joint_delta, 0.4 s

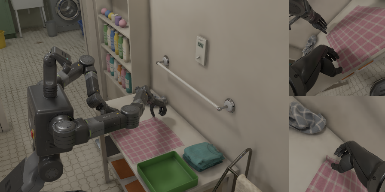R joints 93 -5 -93 50 55 -62 59, 670 87 784, 0 0 -100, 100 10 0, 32, tips 15 23 124, 21 70 126, 4 71 126, -13 71 122, -28 72 109. L joints 106 35 -114 137 41 -81 108, 394 89 784, 0 0 -100, -100 7 0, 31, tips 15 -24 124, 21 -70 125, 4 -70 125, -13 -71 122, -28 -72 109. Torso joints 182. Base. Camera -72 -1310 1841, 37 78 -50, 90 -44 -2

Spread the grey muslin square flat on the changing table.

R498499499497500502500501t500500500i500499500m500499500r500500500l500499500 L565646472526522577394504t500502500i500498500m500499500r500498500l500498500 T501 B500500500
